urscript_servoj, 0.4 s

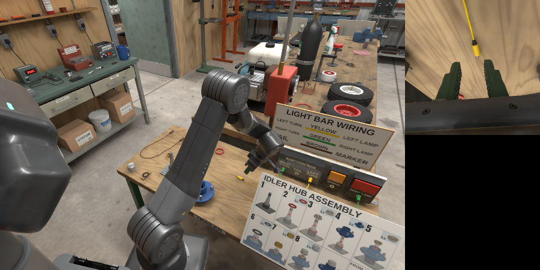R joints 32 50 80 28 53 -106, 520 -257 96, 21 31 -93, -83 56 0, 30. Torso joints 480. Base. Camera -212 -215 852, 77 19 -61, 21 -98 -4
servoj([0.5591, 0.8691, 1.3952, 0.4885, 0.9216, -1.8435])
rq_move(185)
set_torso([0.480])
set_base([0.000, 0.000, 0.0000])

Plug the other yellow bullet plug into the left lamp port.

servoj([0.5328, 0.9241, 1.3941, 0.5025, 0.8907, -1.9123])
set_base([0.000, 0.000, 0.0001])
